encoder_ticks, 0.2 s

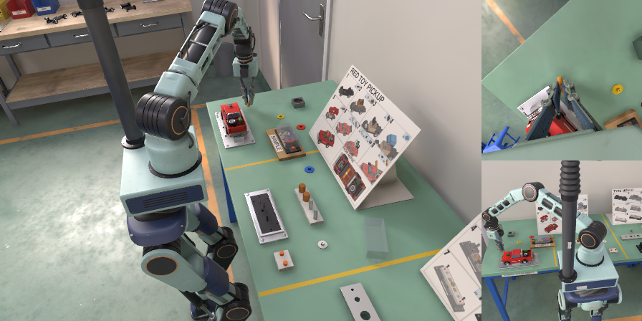R joints -50 62 18 66 -20 55 1, 349 544 47, 1 -1 -100, 93 -36 1, 9. Torso joints 384. Base. Camera 107 -812 835, 10 77 -63, 98 -20 -9
1474,2748,2248,2801,1825,2676,2065,9,384,0,0,2048

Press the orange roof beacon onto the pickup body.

1477,2687,2250,2823,1844,2713,2092,0,384,0,0,2048
